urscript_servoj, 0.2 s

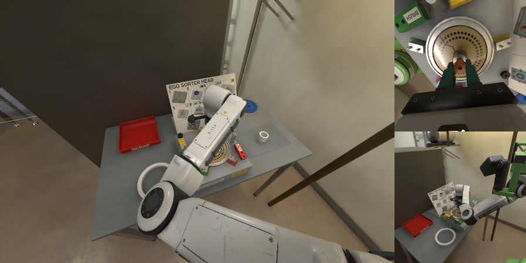R joints -41 57 89 115 120 104 -139, 795 -97 964, 0 0 -100, 94 -35 1, 27. Torso joints 525. Base. Camera 509 154 1444, 57 -35 -75, -52 -85 0
servoj([-0.7089, 1.0021, 1.5499, 2.0040, 2.0932, 1.8108, -2.4339])
rq_move(182)
set_torso([0.525])
set_base([0.000, 0.000, 0.0000])

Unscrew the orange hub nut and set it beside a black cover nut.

servoj([-0.6543, 1.1153, 1.5778, 1.9511, 2.0023, 1.7240, -2.2913])
rq_move(255)
set_base([0.000, 0.000, -0.0001])
